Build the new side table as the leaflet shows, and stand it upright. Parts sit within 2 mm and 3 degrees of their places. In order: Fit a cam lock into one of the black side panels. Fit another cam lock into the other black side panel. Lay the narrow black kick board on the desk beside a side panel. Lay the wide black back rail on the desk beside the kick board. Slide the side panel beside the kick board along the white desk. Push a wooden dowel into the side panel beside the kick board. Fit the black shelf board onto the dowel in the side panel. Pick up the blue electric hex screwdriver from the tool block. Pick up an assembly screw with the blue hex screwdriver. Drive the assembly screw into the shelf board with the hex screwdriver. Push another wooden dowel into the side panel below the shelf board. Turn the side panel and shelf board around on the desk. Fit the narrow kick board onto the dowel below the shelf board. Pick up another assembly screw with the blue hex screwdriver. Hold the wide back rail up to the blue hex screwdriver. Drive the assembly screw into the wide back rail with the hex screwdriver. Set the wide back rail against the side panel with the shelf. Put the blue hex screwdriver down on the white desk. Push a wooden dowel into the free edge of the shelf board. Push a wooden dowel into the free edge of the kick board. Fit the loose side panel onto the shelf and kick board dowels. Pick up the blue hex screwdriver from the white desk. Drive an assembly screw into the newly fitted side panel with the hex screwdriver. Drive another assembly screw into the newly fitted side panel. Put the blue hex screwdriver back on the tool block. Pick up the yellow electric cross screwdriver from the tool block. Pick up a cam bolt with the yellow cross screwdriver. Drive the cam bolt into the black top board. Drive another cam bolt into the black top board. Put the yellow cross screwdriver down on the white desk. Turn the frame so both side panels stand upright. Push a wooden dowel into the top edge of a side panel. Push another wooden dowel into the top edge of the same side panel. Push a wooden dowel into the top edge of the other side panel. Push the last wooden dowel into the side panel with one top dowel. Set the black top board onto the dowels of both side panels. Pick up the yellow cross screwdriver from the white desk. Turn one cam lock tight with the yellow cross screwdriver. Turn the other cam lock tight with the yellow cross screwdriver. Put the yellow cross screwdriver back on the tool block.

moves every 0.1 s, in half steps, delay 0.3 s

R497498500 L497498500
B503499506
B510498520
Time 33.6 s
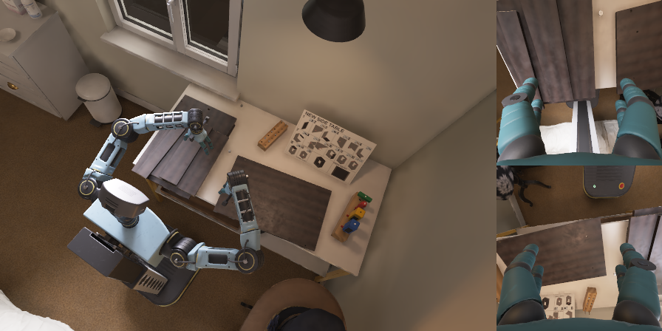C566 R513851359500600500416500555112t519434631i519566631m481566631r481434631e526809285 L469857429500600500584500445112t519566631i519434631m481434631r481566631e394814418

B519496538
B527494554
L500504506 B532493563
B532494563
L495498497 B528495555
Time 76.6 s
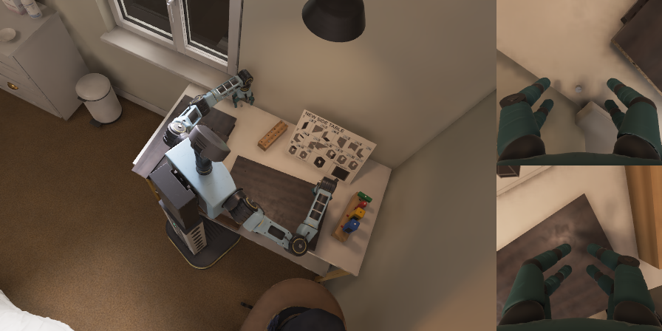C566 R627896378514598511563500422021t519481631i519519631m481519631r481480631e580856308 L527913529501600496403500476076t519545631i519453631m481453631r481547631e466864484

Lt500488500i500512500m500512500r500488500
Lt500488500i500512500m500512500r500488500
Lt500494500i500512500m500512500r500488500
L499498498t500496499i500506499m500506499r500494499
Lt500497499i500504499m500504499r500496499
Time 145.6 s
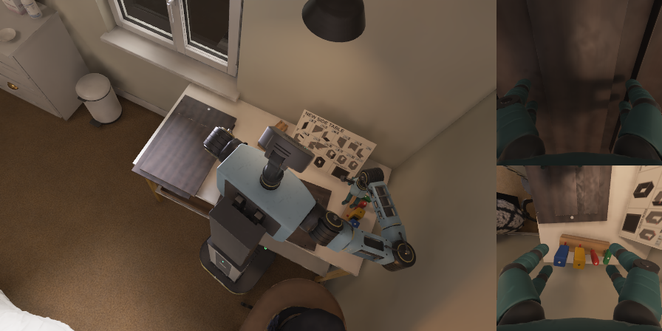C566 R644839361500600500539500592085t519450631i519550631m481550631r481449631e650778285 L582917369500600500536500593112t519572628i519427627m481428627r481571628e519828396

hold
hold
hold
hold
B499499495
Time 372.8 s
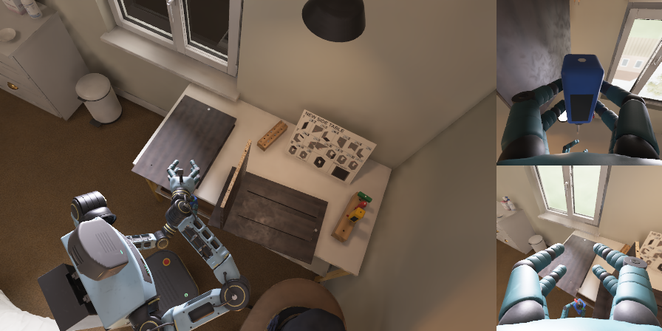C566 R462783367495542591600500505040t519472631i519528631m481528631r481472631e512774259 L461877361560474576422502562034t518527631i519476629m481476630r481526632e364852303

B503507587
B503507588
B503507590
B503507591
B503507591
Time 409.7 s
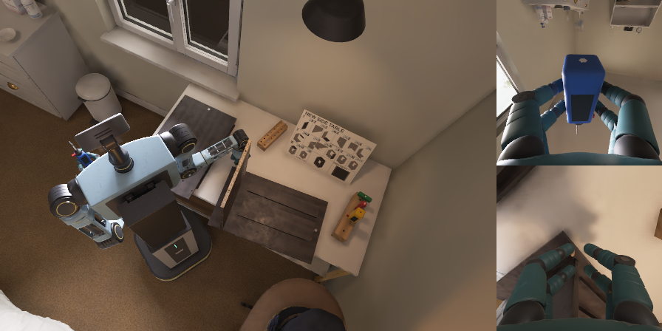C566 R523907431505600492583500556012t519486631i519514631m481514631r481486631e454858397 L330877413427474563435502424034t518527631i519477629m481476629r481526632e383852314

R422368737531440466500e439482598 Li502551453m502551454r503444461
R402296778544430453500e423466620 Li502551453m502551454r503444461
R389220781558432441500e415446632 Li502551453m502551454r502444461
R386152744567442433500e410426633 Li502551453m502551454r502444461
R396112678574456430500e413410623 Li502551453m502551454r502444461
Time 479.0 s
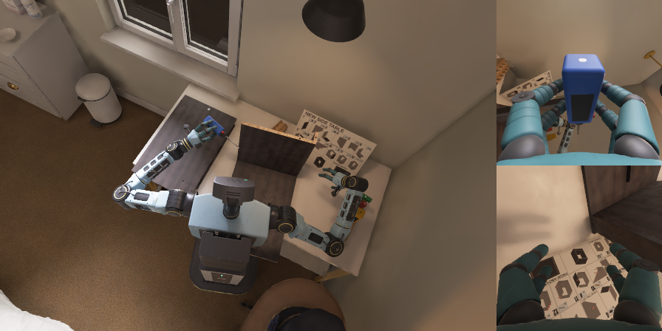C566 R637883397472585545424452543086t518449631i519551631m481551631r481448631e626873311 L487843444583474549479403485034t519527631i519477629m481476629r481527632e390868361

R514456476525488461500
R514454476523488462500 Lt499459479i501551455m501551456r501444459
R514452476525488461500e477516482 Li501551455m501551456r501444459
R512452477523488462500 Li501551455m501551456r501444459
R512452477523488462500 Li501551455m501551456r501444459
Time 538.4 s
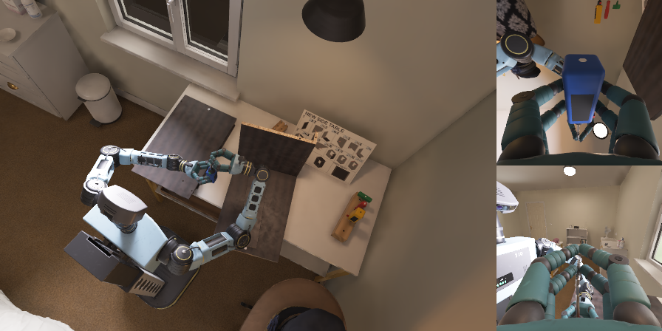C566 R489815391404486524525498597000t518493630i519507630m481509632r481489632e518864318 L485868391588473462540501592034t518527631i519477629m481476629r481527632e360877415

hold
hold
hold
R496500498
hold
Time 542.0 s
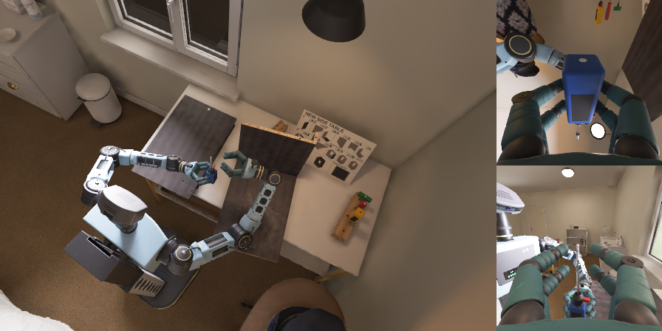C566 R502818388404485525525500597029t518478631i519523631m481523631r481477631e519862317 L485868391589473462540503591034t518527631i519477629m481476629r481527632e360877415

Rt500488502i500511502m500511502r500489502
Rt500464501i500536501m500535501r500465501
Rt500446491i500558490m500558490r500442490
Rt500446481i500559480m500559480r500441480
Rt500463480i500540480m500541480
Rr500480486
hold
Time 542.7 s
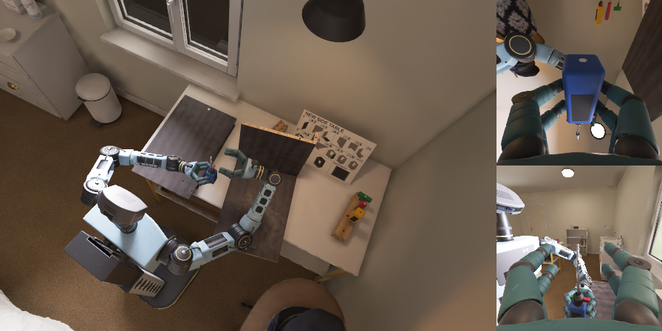C566 R502818388404485525525500597095t518443632i519554633m481554633r481446633e519862316 L485868391589473462540503591034t518527631i519477629m481476629r481527632e360877415

hold
hold
R501500504492508496500
R513500518475528489500
R534502537452558483500
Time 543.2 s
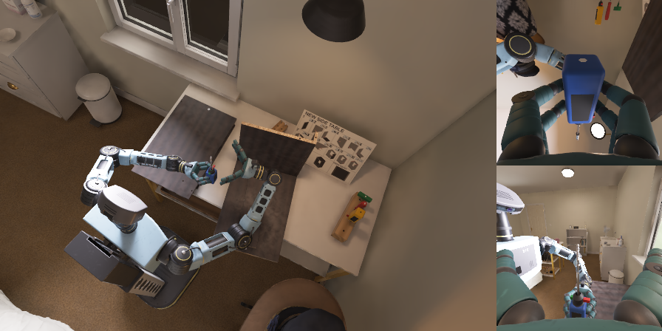C566 R502818388404485525525500597112t518408615i519594613m481594613r481406613e519862317 L485868391589473462540503591034t518527631i519477629m481476629r481527632e360877415

R567500548438594482500e537472417
R604488546439626486500e540466388
R634464526458644491500
R638430497488642495500
R615404466517622496500
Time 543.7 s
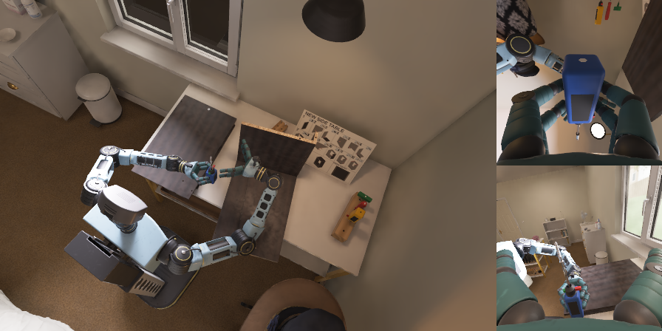C566 R509819395418504557556520580112t518408615i519594613m481595613r481406613e523859310 L485868391589473462540503591034t518527631i519477629m481476629r481527632e360877415

R574400451533592493500
R535418455533558493500e497472416
R510448471525530495500
hold
hold
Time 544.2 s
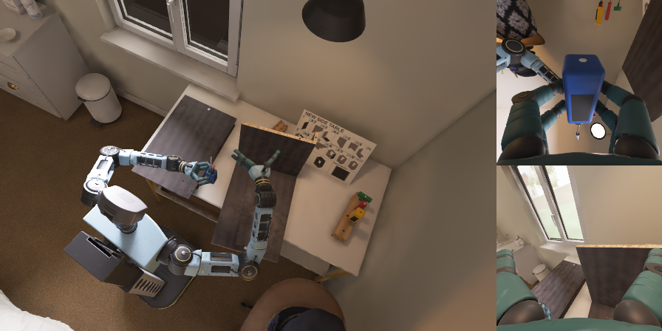C566 R534805394489508599597521509112t518408615i519594613m481595613r481406613e528851285 L485868391589473462540503591034t518527631i519477629m481476629r481527632e360878415

hold
hold
hold
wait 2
R499496498
R506494500503504495500
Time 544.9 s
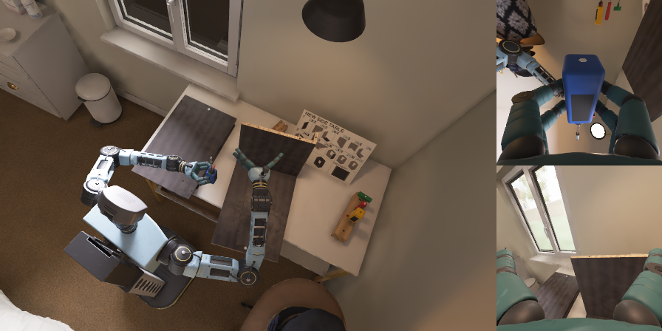C566 R535800392498500600598520502112t518408615i519594613m481595613r481406613e527848278 L485868391589473462540503591034t518527631i519477629m481476629r481527632e360877415

R515488506507510486500
R527480511513516478500
R537472513518522469500
R546462514525528458500
R547454513529532447500e502502514
R542446512534536435500e502500522
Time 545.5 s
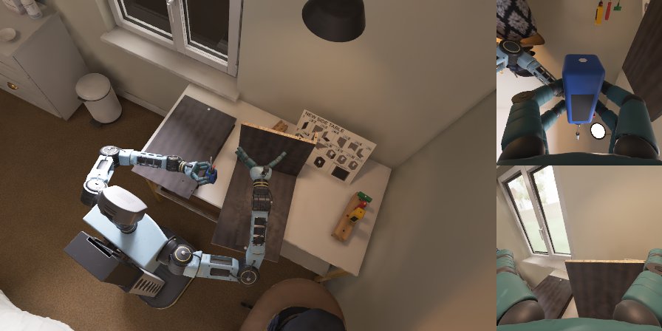C566 R539798393503496600599512498112t518408615i519594613m481595613r481406613e528848279 L485868391589473462540503592034t518527631i519477629m481476629r481527632e360877415

R530444514535536424500e502502524
R510452521536532412500e502504527
R483470530533524402500e502504530
R450492540527516392500
R415524551518506381500e501504538
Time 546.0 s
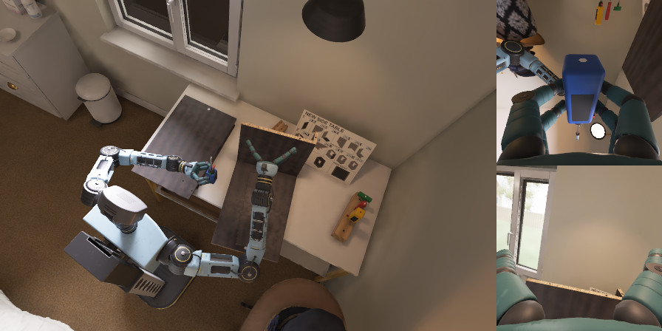C566 R548788396518470594593474474112t518408615i519594613m481595613r481406613e528849282 L485868391589473462540503592034t518527631i519477629m481476629r481527632e360878415

R383562559508494373500e500502534
R361612564495480366500e500498534
R352666564481470362500e500496537
R362720556464462361500e500492537
R386764538450456362500e498492535
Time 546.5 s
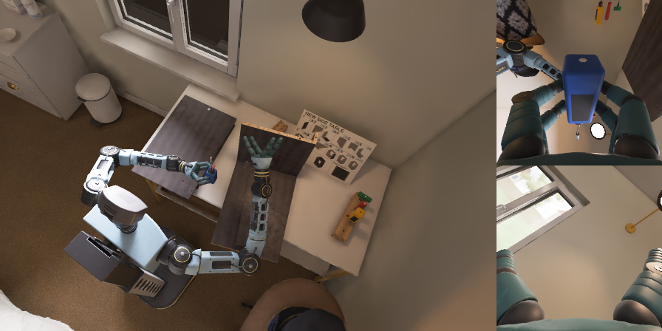C566 R535790405491450586546421460112t518408615i519594613m481595613r481406613e528849288 L485868391589473462540503592034t518527631i519477629m481476629r481527632e360878415

R421794512435454367500e498490535
R465806480423454374500e497492534
R512798448414458382500e497488534
R552774422410464390500e497490537
R584736404411472400500e497488534
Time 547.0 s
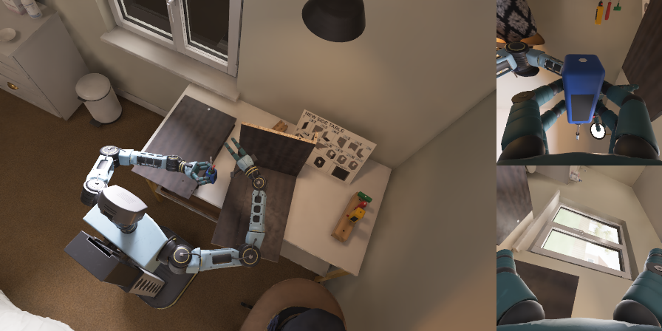C566 R510839414443510581464408486112t518408615i519594613m481595613r481406613e528849295 L485868391589473462540503592034t518527631i519477629m481476629r481527632e360877415

R603692393413478409500e495494528
R611646389419484419500
R607606394428490430500
R596570406438494442500
R578542424450498453500e496496517
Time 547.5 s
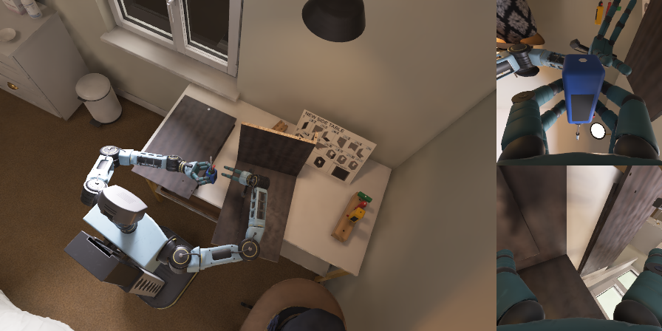C566 R523893397464585539411456513112t518408615i519594613m481595613r481406613e527848299 L485868391589473462540503592034t518527631i519477629m481476629r481527632e360878415

R557524444465500464500
R534510466478500477500
hold
hold
R497498500
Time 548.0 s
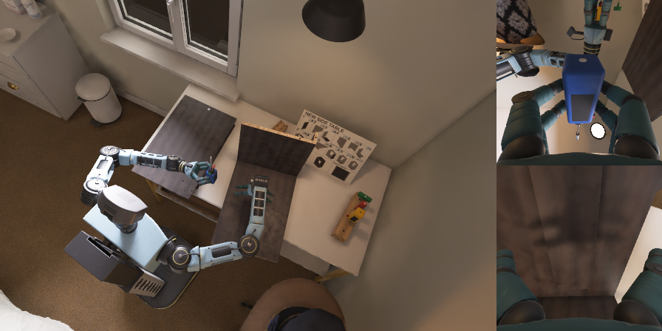C566 R541906379497600503402496519112t518408615i519594613m481595613r481406613e527847302 L485868391589473462540503591034t518527631i519477629m481476629r481527632e360877415

hold
hold
R497510500t501509506i500491506m500490506r500509506
R497522500t501513509i500487509m500486509r500513509
R496532498t500513508i500487508r500513508
R496532498t500511507i500488508m500488507r500512508
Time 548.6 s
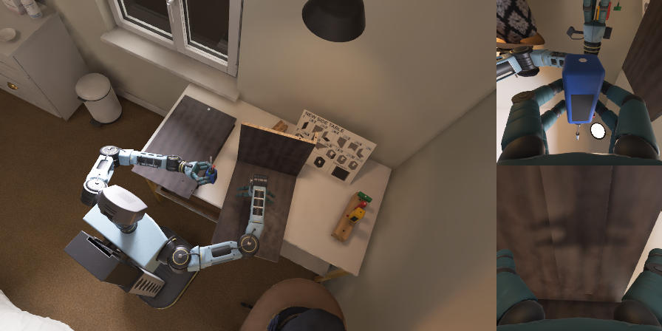C566 R543906378500600500402500519112t518408615i519594613m481595613r481406613e527846303 L485868391589473462540503591034t518527631i519477629m481476629r481527632e360877415

R497524497t500508505i500489507m500489507r500510507
Ri500493504m500494504r500507504
Rt500503502i500494503m500495503r500505503
Rt500504502i500495503m500496502r500506503
Rt500509504i500487506m500488505r500514506
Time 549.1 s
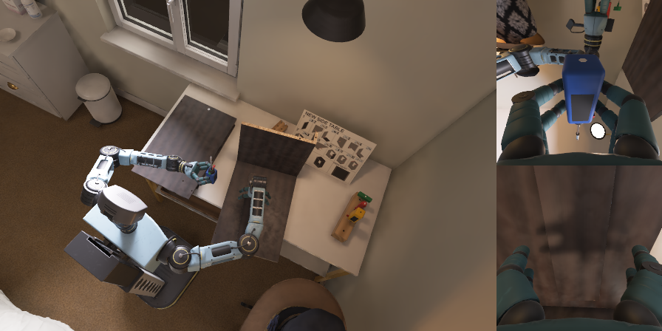C566 R542912378500600500402500519112t519426626i519577625m481577624r481423625e527849303 L485868391589473462540503591034t518527631i519477629m481476629r481527632e360877415

Rt500500499i500500501m500499501r500501500
R498506501
R500520503t500495498
R501532504500498500500r500497499
R503538503i500501499
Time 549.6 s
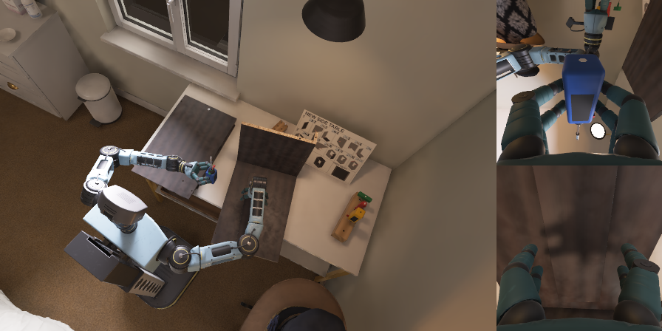C566 R543913378500600500402500519112t519433630i519567630m481568629r481434631e527849303 L485868391589473462540503591034t518527631i519477629m481476629r481527632e360877415

R503534503
R500528500
R497524500
R497522500500500500500
R497516500
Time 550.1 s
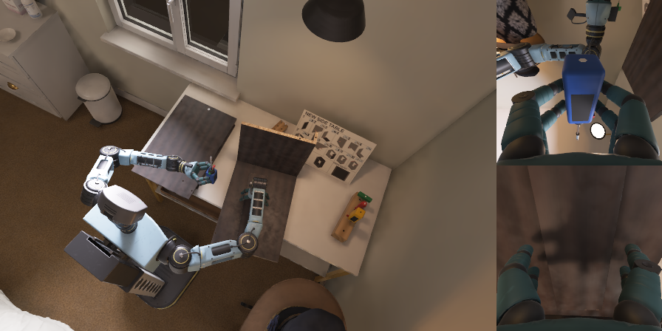C566 R543918379500600500402500518112t519428628i519572628m481572628r481429628e526851305 L485868391589473462540503592034t518527631i519477629m481476629r481527632e360877415

hold
hold
R499500498
hold
hold
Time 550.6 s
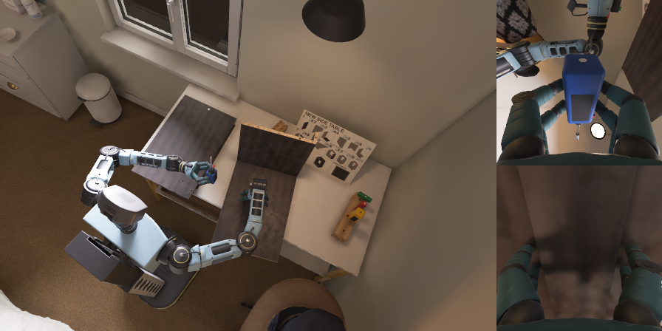C566 R543923379500600500402500518112t519428628i519572628m481572628r481429628e525853306 L485868391589473462540503591034t518527631i519477629m481476629r481527632e360877415

Rt500506503i500495503m500494503r500505503
hold
Rt500506502i500494502r500506502
Rt500505501i500494501m500495501r500506501
Rt500506500
Rt500505500i500494500m500494500r500506500
Rt500499500i500494500m500495500r500506500
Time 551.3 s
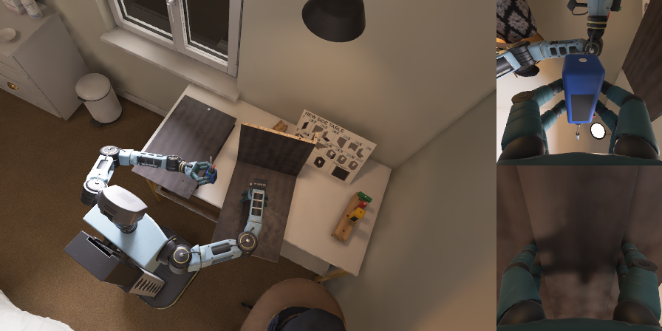C566 R543923379500600500402500518112t519434631i519567630m481567631r481433631e525853306 L485868391589473462540503591034t518527631i519477629m481476629r481527632e360877415

Rt500502501i500498501m500498501r500502501
Rt500522504i500471505m500471505r500529505
Rt500542501i500442498m500442498r500558498
Rt500555495i500423483m500423484r500577483
Rt500553495m500424483
Ri500423482m500423483
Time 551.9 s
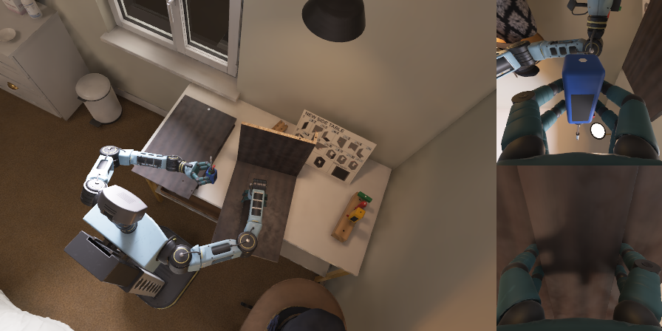C566 R543923379500600500402500518106t519439631i519561631m481561631r481439631e525853306 L485868391589473462540503591034t518527631i519477629m481476629r481527632e360877415

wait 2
R496492498
R497484500
R497472500
R499460498
R497446497
R497434497 L496496498
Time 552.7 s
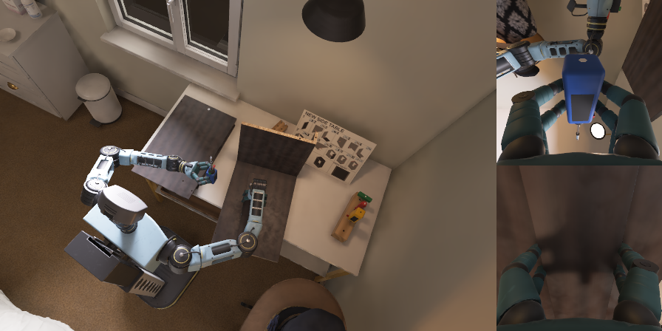C566 R543922379500600500402500518103t519441631i519560631m481561632r481441632e525853306 L485868391589473462540503591034t518527631i519477629m481476629r481527632e360877415

R497432500
R497440500
R497458500
hold
hold
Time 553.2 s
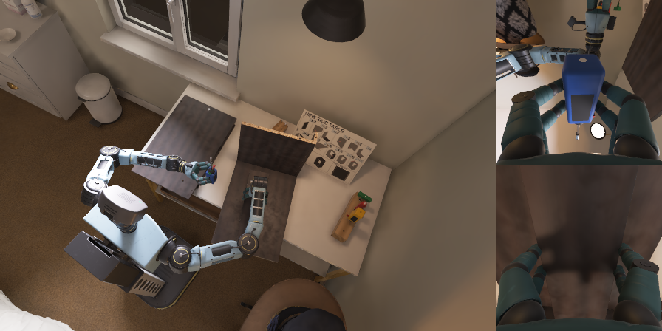C566 R543912379500600501402500518103t519441631i519560631m481561632r481441632e526849304 L485868391589473462540503591034t518527631i519477629m481476629r481527632e360877415

hold
hold
R492470496500496494500 L490508482500498500500
R486444499504490489500 L483522462
R480408498509484482500 L474540438500496500500
R473384499512480477500 L467552420500496497500
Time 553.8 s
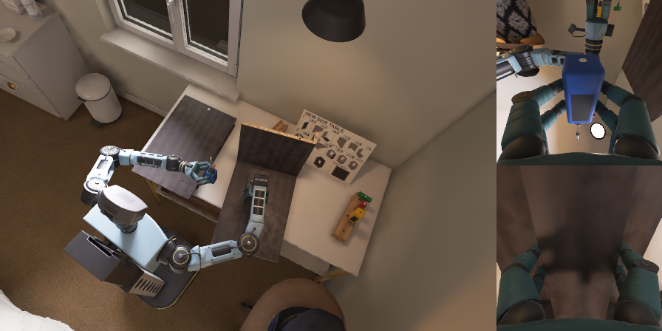C566 R543908379500600500402500518103t519441631i519560631m481561632r481441632e527848304 L485868391589473462540503592034t518527631i519477629m481476629r481527632e360877415

R472368498515478474500 L461562410500494497500
R470358499517476470500 L459568401500494497500
R470356499517476470500 L458570400500494500500
R472354500518474469500e499452477 L458570397500494500500
R472356500518474469500 L458568397500494500500
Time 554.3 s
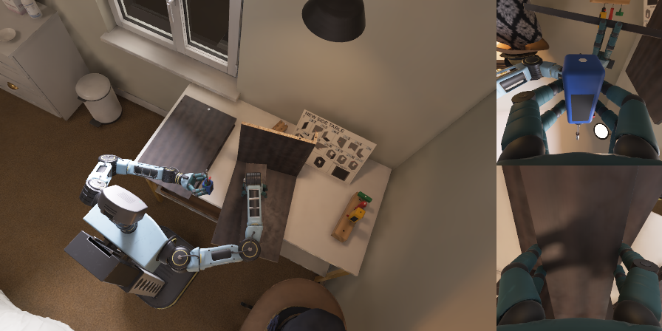C566 R540889379513599510401513507103t519442631i519560631m481561632r481441632e528842298 L480878377590473465537503593034t518527631i519477629m481476629r481527632e355887408

R473356502520472468500 L458570397500494500500
R474358501519472466500 L457570395500494500500
R476362499519472466500 L458570397500494500500
R477366501520472465500 L460566403500494500500
R480370501520472465500 L464560410500494500500
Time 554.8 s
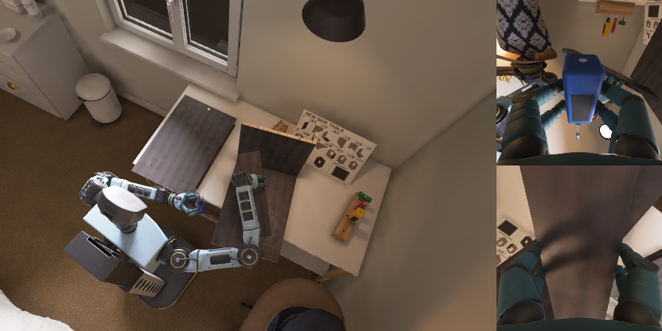C566 R535860380531591528407535492103t519442631i519560631m481561632r481441632e528833293 L472892357591473469533503594034t518527631i519477629m481476629r481527632e347899390

R481374503520472465500 L470548426e483514439
R481378503520472465500e493472485 L475538442e488508455
R484382503520472465500e493474482 L485522463e495504475
R484386503520472465500 L490512482500500500500e498502488
R486390502520472465500 Le500500497
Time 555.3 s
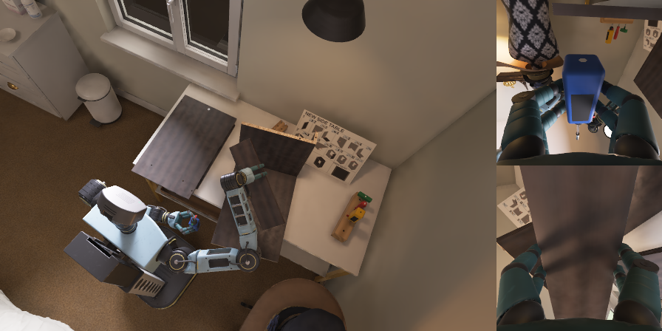C566 R532833381544576548421558481103t519442631i519561631m481561632r481441632e527827290 L465905339592473473529503596034t518527631i519477629m481476629r481527632e341905371

R488394502520472465500
R490400501522472464500
R491404502522472464500
R491408502522470464500
R493410501522470464500
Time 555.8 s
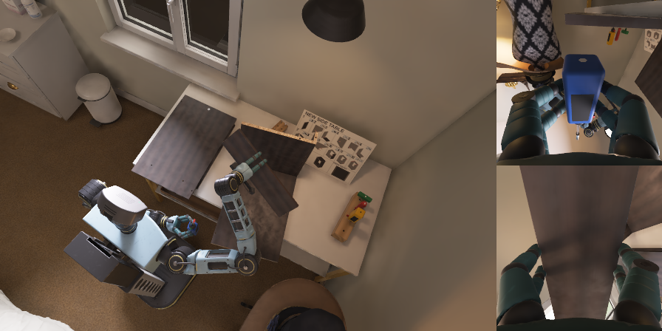C566 R530810382548556567442578477103t519442631i519561631m481561632r481441632e526822287 L464908335592473473529503596034t518527631i519477629m481476629r481527632e340905368

R494414500522472464500
R494418500523472465500
R496424501523472465500
R497428500522472464500
R497432500522472464500
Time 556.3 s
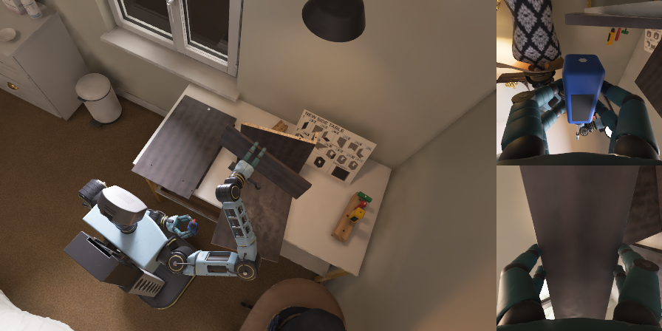C566 R529793383544535582465591480103t519442631i519561631m481561632r481441632e526822283 L464908335592473473529503596034t518527631i519477629m481476629r481527632e340905368

R499434498522472464500
R499440498520470465500e499510477
R500446497521472466500
R499462496516480476500
hold
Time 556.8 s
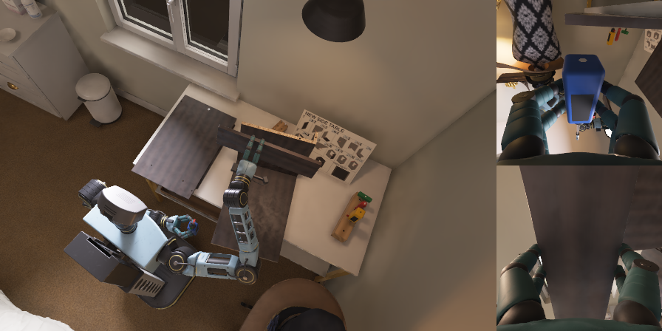C566 R529777384530510595494599491103t519442631i519561631m481561632r481441632e526825279 L464908335592473473529503596034t518527631i519477629m481476629r481527632e340905368

hold
R494494500500500497500
R494496500500500497500
hold
hold
hold
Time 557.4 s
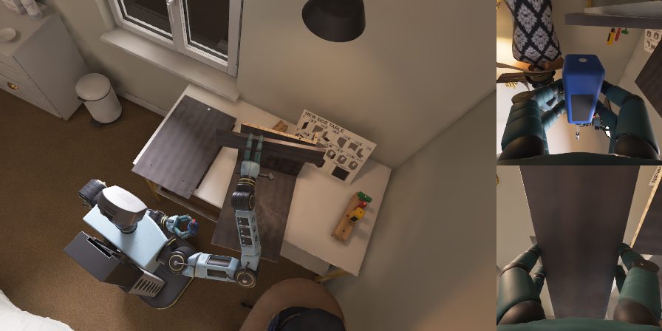C566 R529771384520499598507600500103t519442631i519561631m481561632r481441632e526826276 L464908335592473473529503596034t518527631i519477629m481476629r481527632e340905368

hold
R494496500500500497500
R492496499
hold
hold
Rr500573483
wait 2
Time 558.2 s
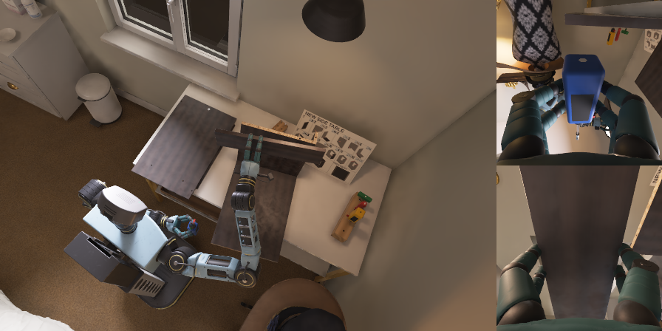C566 R529771384520498598508600500103t519442631i519561631m481561632r481441632e526826276 L464908335592473473529503596034t518527631i519477629m481476629r481527632e340905368

R496484498507490486500
R497470497512482477500
R499460496517474467500
R500460494520472465500
R499464493522470464500
R501468492522472464500
R500472487522472464500
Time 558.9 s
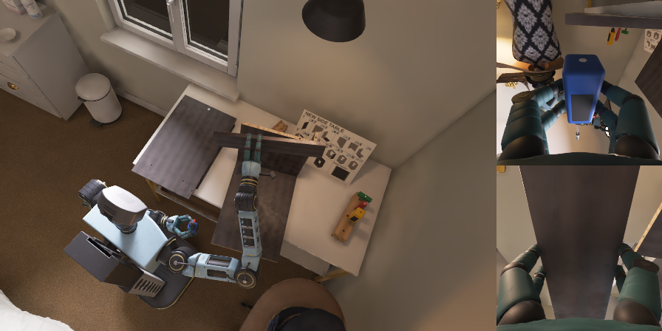C566 R529768384512492599517598506103t519442631i519561631m481561632r481441632e526827276 L464908335592473473529503596034t518527631i519477629m481476629r481527632e340905368

R500476487522472464500
R497482484522470464500
R496486483522470464500
R495492481523470465500
R493496480523470465500
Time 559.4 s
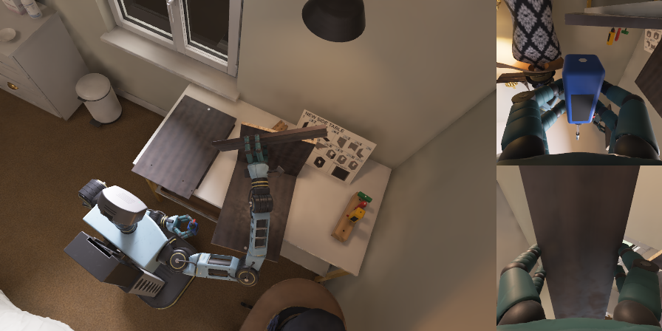C566 R529762382488478597537589525103t519442631i519561631m481561632r481441632e527831278 L464908335592473473529503596034t518527631i519477629m481476629r481527632e340905368

R491502476522470464500
R487508472522470464500
R483514467522470464500
R479518465520468465500
R477524460519468463500
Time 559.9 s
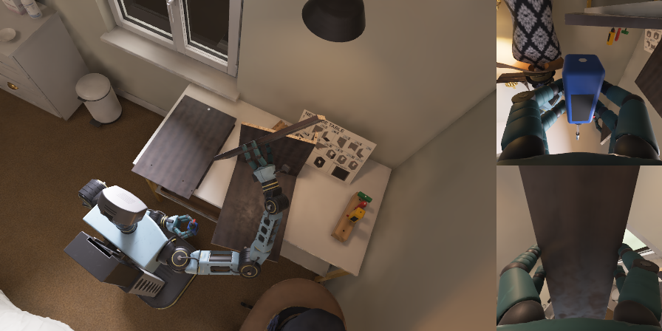C566 R529761378462470587550573547103t519442631i519561631m481561632r481441632e528836286 L464908335592473473529503596034t518527631i519477629m481476629r481527632e340905368

R474528457519468463500
R470534452519470463500
R465538446520470465500
R460546440519468463500
R455550434519468463500
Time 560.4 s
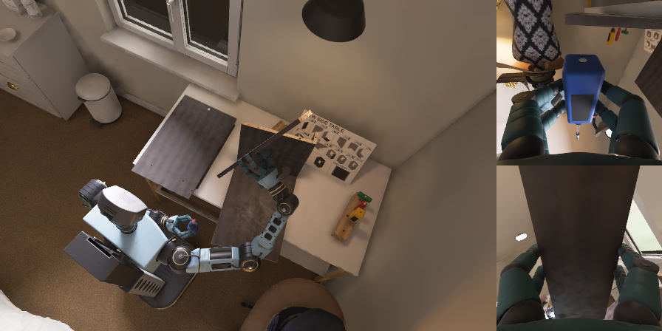C566 R526765370438470572553552567103t519442631i519561631m481561632r481441632e528840292 L464908335592473473529503596034t518527631i519477629m481476629r481527632e340905368

R450556427519468463500
R443562423519468463500
R436568415519468463500
R431570409519468463500e496536454
R430570407519470466500e493536445
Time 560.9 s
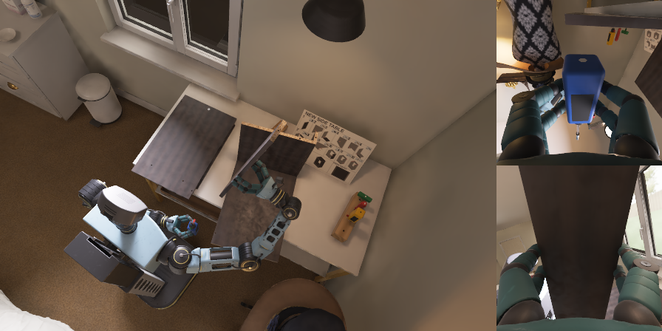C566 R518775357418478553547528584103t519442631i519561631m481561632r481441632e528844292 L464908335592473473529503596034t518527631i519477629m481476629r481527632e340905368

R431564412516472469500e491532442
R440556425512476474500
R451542442508480478500
R466528463
hold
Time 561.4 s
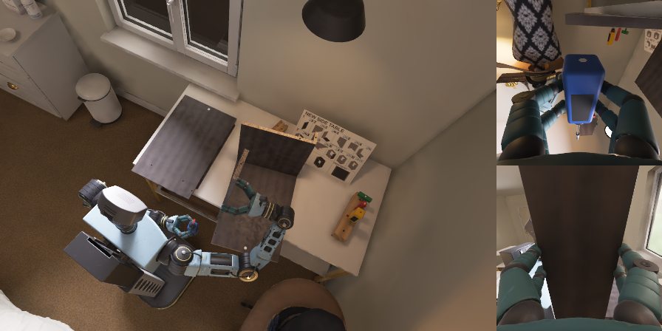C566 R506789339406492534533506594103t519442631i519560631m481561632r481441632e528852282 L464908335592473473529503596034t518527631i519477629m481476629r481527632e340905368

hold
hold
hold
hold
L499498498
